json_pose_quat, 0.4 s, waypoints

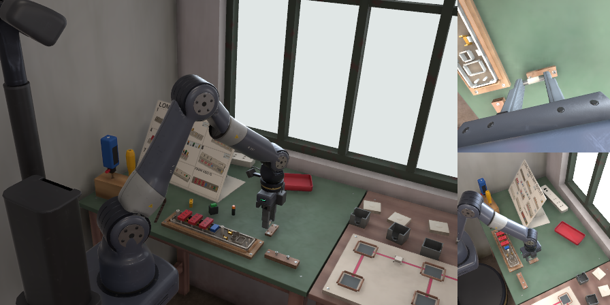R 452 -235 47, 0 0 -100, 100 1 0, 37. Base. Camera -666 -685 882, 79 42 -45, 48 -87 3
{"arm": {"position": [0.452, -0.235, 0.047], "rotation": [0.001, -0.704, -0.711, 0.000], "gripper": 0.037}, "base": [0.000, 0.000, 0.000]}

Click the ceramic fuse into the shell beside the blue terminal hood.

{"arm": {"position": [0.388, -0.175, 0.074], "rotation": [0.000, -0.709, -0.706, 0.000], "gripper": 0.028}}
